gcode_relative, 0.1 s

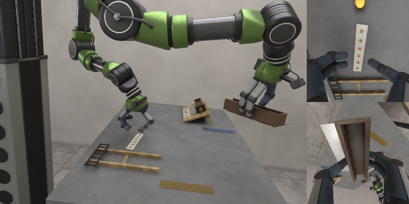R 715 -188 242, -18 16 -97, -76 -65 3, 38, tips 0 -27 145, 12 28 146, -12 28 146. L 354 31 46, -1 0 -100, 99 -12 -1, 42, tips 0 30 129, 12 -29 130, -12 -29 130. Base. Camera 490 -808 408, -8 96 -27, 99 10 7

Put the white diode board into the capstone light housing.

T1 G91 G1 X0.0 Y0.0 Z0.0 A0.0 B0.0 C0.0 S22.8
T2 G91 G1 X0.9 Y-0.8 Z-10.1 A0.0 B0.0 C0.0 S42.2
